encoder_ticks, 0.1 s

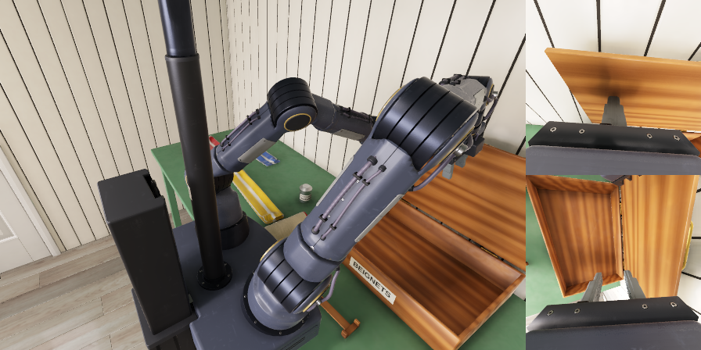R joints -11 20 2 81 -27 62 -72, 563 -205 412, 39 0 -92, 92 0 39, 40. L joints -63 62 -61 85 -17 1 52, 684 0 360, 91 0 -42, 0 -100 0, 0. Torso joints 593. Base. Camera -172 -469 794, 44 71 -55, 85 -53 -1
1921,2277,2067,2967,1739,2751,1230,40,1331,2754,1357,3018,1857,2060,2641,0,593,0,0,2048

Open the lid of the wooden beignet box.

1930,2253,2064,3042,1743,2730,1237,40,1331,2754,1357,3018,1857,2061,2641,0,593,0,0,2048
